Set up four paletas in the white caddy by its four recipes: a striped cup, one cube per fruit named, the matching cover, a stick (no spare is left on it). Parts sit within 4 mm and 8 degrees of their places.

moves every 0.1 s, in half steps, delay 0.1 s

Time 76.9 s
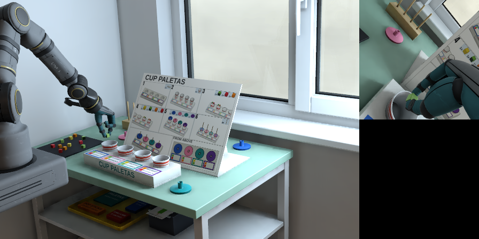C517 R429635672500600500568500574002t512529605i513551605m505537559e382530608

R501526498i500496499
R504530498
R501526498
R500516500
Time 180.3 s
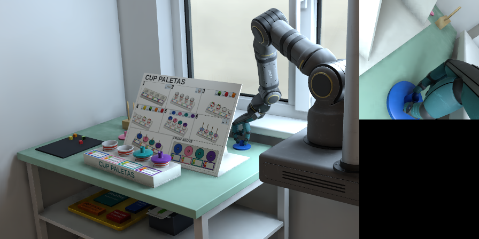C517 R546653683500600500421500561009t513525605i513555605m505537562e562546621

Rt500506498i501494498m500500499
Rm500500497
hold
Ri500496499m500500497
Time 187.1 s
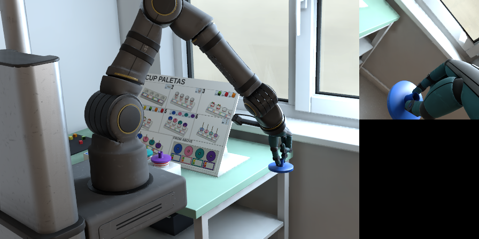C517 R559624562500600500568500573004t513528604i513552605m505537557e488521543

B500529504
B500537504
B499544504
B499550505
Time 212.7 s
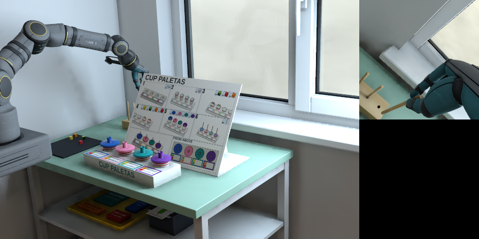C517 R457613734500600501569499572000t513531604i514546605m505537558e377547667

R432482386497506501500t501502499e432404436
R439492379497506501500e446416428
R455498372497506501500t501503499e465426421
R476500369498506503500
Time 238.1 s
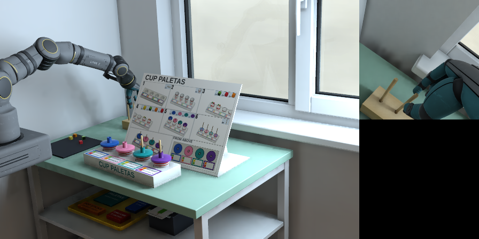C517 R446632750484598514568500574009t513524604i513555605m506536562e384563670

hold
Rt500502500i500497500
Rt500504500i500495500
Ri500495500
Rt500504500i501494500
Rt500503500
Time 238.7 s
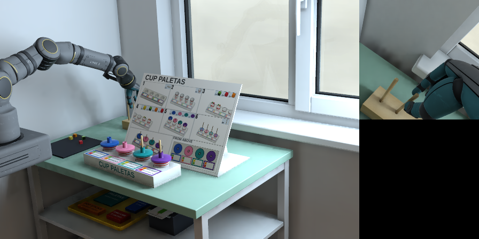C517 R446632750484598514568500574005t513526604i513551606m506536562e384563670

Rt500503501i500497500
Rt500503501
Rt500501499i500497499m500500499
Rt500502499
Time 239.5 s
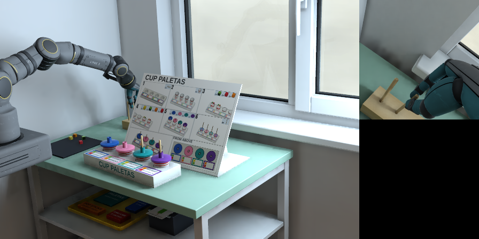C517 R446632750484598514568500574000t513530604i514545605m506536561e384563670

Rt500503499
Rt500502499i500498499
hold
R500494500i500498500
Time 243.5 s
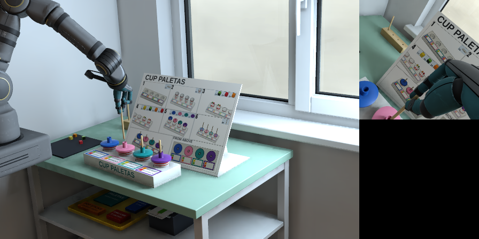C517 R446610655482598511552499586000t513529605i514544606m506536561e382518631

R502512504
R502514501
R500518500
R500524500
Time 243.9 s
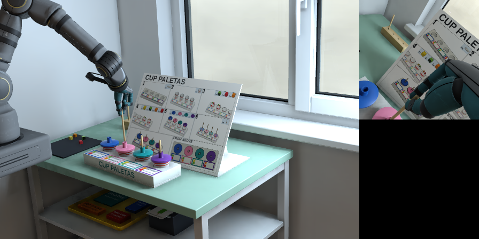C517 R447612656482598511552499586000t513529605i514544606m506536561e383519632

R500530500
R502544501
R502556501
R502562501
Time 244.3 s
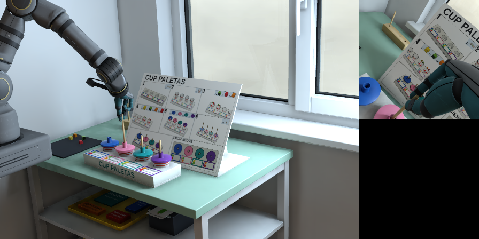C517 R446616656482598511552499586000t513529605i514544606m506536561e386521635

R501560498e533532526
R501550498
R500538500
R500522500
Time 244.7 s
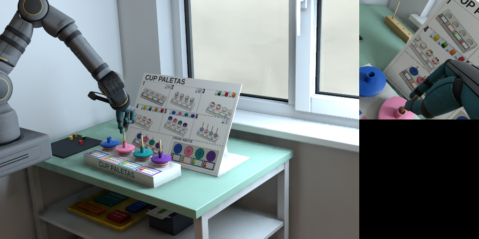C517 R447628656482598511552499586000t513529605i514544606m506536561e392527639

hold
hold
hold
Rt500501500i500499500
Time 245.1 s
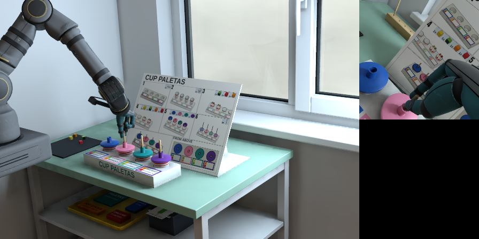C517 R447631656482598511552499586000t513529605i514544606m506536561e393528640

Rt501500500i500501500
Rt500499500
Rt500498500i500502501
Rt500498500i500504501
Rt500497500i499505501
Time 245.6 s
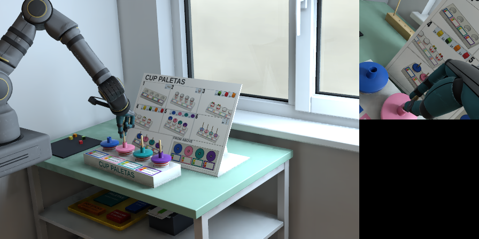C517 R447631656482598511552499586001t513527605i514544606m506536561e393528640

Rt500495500i499509500
Rt500498499i499507499m500500501
Rt500501499
hold
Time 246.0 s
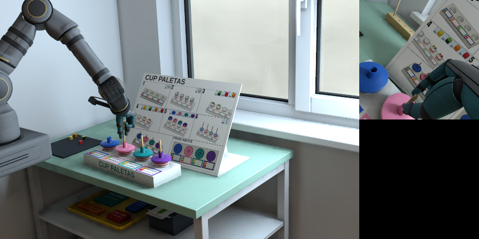C517 R447631656482598511552499586008t513523605i513552606m506536562e393528640

hold
hold
R501466503502500501500t500499500i500502500
R499434509501502503500
R490418539502504504500
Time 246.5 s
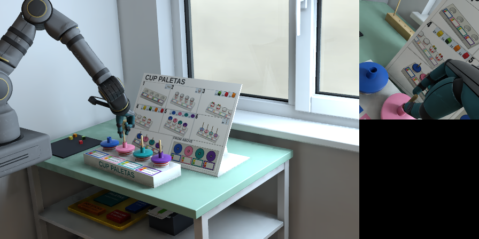C517 R447630656482598511552499586008t513525604i513554605m506536562e392527639

R477428573504506505500
R468454603506506506500
R466478621505508508500
R471496628505508508500
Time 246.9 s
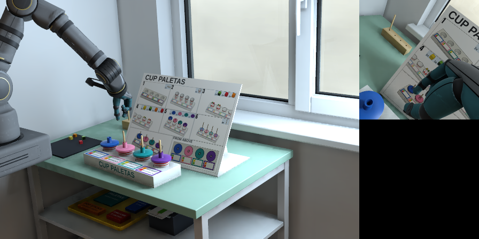C517 R443617667480597514554499584009t513524604i513555605m506536562e383520636

R478502633506508506500
R488502632506508506500e490524550
R495502634504508505500
R503502634504508505500
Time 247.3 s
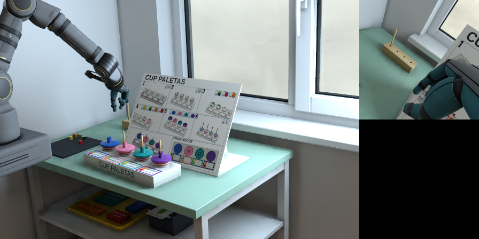C517 R439617690477596518558499581009t513524604i513555605m506536562e380522642

R509504636506508506500
R513502633506508506500
R515504633506508506500
R515502633507508504500
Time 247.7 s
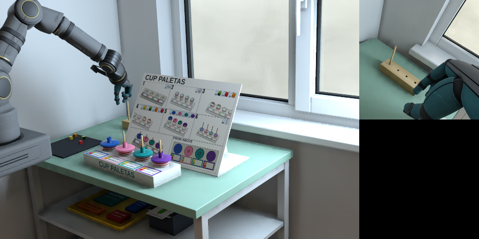C517 R439617714474594521562500578009t513524604i513555605m506536562e380530653

R515504633507508504500
R516506631507508504500
R515510623506506506500
R514518601505506503500
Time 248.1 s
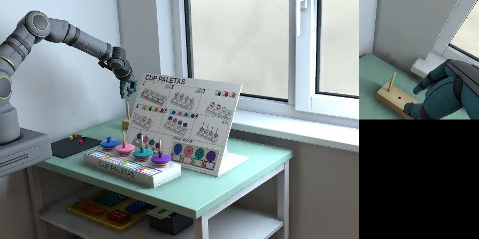C517 R441618738471593524565500576009t513524604i513555605m506536562e383543662

R511524576505506503500
R505520544
hold
hold
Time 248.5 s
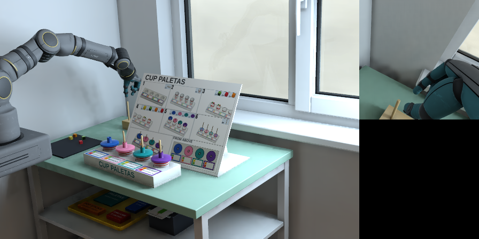C517 R443621753470591527568501573009t513524604i513555605m506536562e386557668

hold
R503500499
hold
R499512502
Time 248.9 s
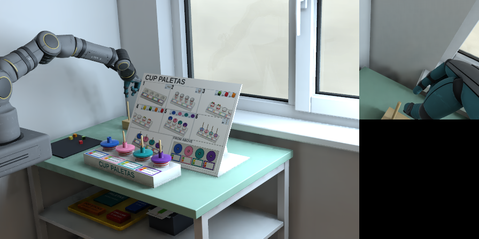C517 R443622754470591528568500573009t513524604i513555605m506536562e387558668

R494534506
R489552510e498534511
R486556510
R489542510
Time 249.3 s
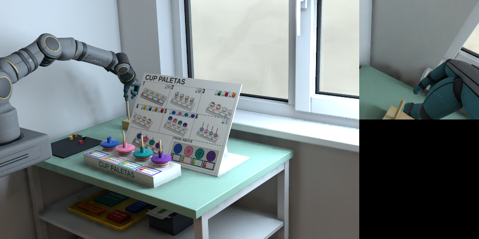C517 R442627755470591528568500573009t513524604i513555605m506536562e387561668

R494522506
hold
hold
hold
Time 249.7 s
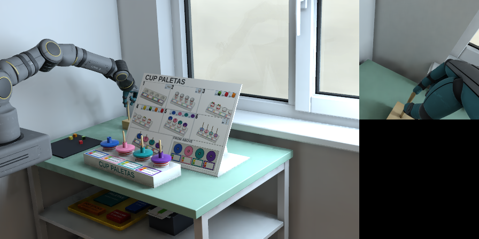C517 R440632756470591528568500573009t513524604i513555605m506536562e387565669

hold
hold
R499498497
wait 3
R500498500498498499500
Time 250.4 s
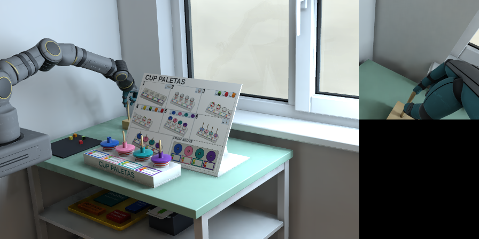C517 R440632756470591528568500573009t513524604i513555605m506536562e386564669

hold
R499498502
hold
hold
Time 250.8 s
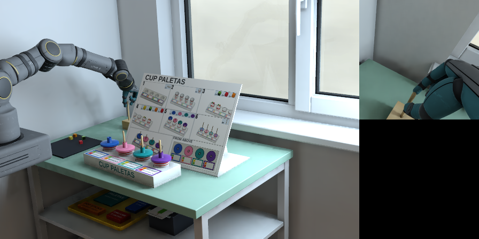C517 R440632756470592527567500574009t513524604i513555605m506536562e386565669

hold
R501498498t500502500i500497500
Rt500504500i500495500
Rt500504500i500495500
Rt500504500i500495500
Rt500504500i501496500
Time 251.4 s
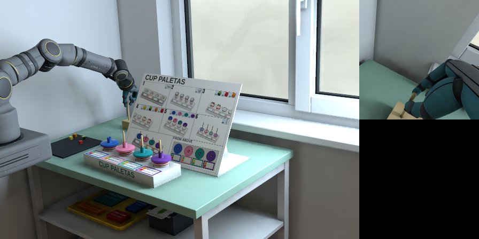C517 R440632756470592527567500574004t513527604i513551605m506536562e386565669

hold
Rt500501500i500497499
Ri500497499m500500499
Rt500501500
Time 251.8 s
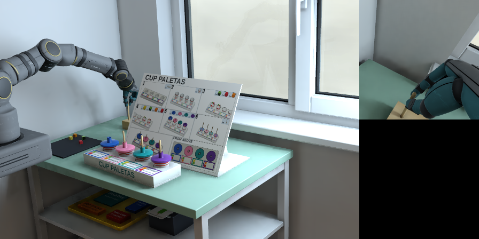C517 R440632756470592527567500574000t513530604i514547605m506536562e386565669

Rm500500498
Ri500499500
Rt500502499
hold
Ri500498500
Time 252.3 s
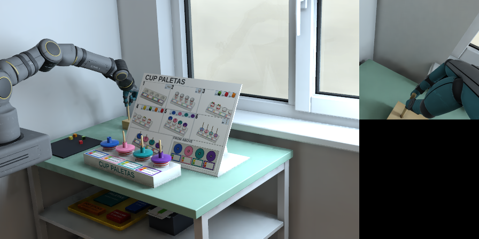C517 R440632756470592527567500574000t513530604i514547605m506536560e386565669

Rt500502499i500497499
Rt500503500i500496499m500500499
R501494498m500500498
R499466497t501504499i501497499
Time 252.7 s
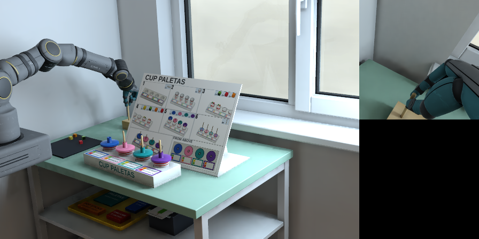C517 R440632756470592527567500574000t513530604i514546605m506536560e386565669

R500434496t501505499i501496499
R500404486500498500500t500503499
R501390468500496500500t500503499
R502400437500492500500
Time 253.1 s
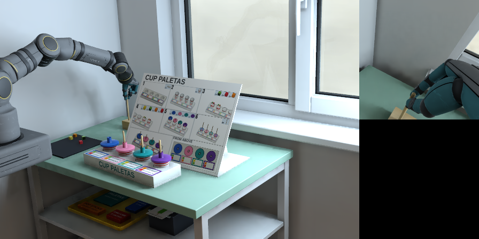C517 R440623755470592527567500574000t513531604i514546606m506536558e385559669

R501422408500492500500t500502499i500498499e475400461
R502450385500492500500m500500501e478404453
R499472374500492500500t500502500
R501488368499490502500t500504499i500496499
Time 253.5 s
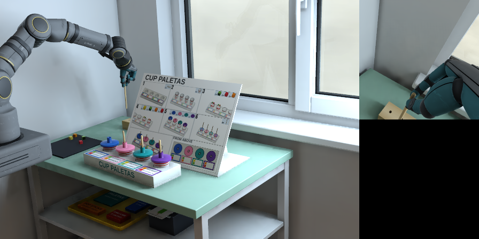C517 R440608742470591527564499577000t513530604i514546605m506536558e381541662

R502496366499490502500t501505499
R502500366499490502500m500500499
R499500367497492501500t501503499
R495500366497492501500i500497499
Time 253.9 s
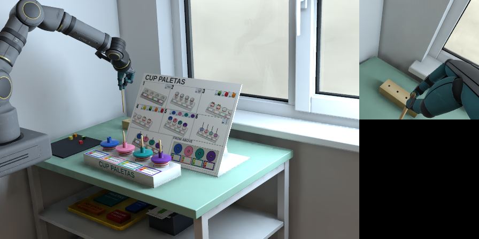C517 R440606719468591525560499580000t513531604i514546606m506536559e380529651

R492500367499492502500t500502499e493464448
R485500367499490502500t500502500i500498500m500500501
R478500370499492502500t500501500
R470502375499492502500t500502500i500498499
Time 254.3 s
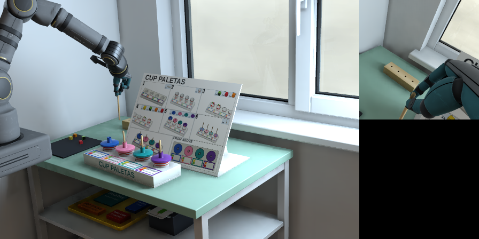C517 R439606698467591524557499582000t513531604i514546606m506536558e379522642

R467508384499492502500m500500501
R470518405499492502500t500502499
R477524428498494499500m500500501
R486522458
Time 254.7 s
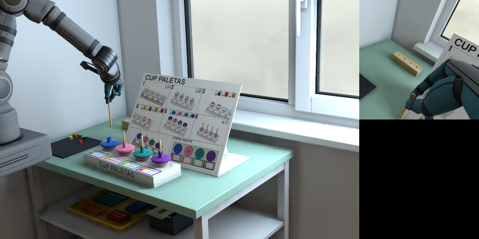C517 R433607675466591522553499585000t513530605i514546606m506536560e378517632

Rt500501500
Rt501504499i501496499
R503500499499500502500m500500499
hold
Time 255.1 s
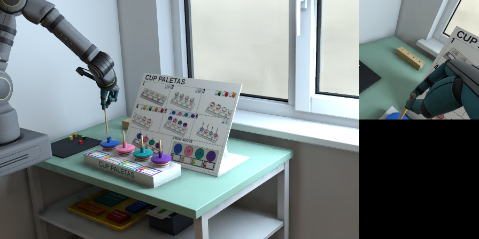C517 R432610669466592522552499586000t513530604i514546606m506536560e378517631

Rt500503499i500497499
Rt500502499i500498499
R503504502t500501500
R505506503501500498500
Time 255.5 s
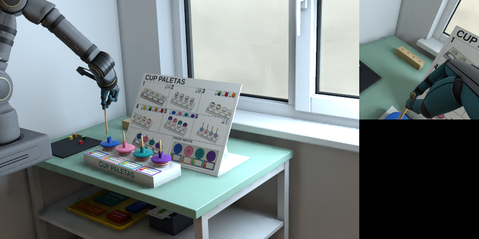C517 R432610669465591521552500586000t513530604i514545606m506536559e378517631

R505510503t500504499i500497499
R503512502t501505499i501496499
R502514501m500500499
R502516501
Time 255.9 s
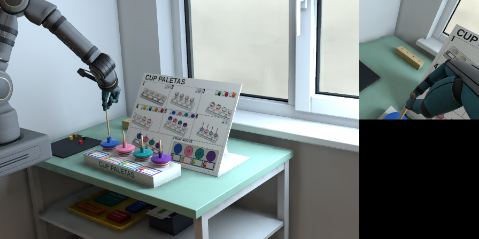C517 R432611670466592522552499586000t513531604i514545605m506536559e379518632

R500522500t500503499i500497499
R500530500t500502499i500498499
R501544498m500500501
R502556501t500501500
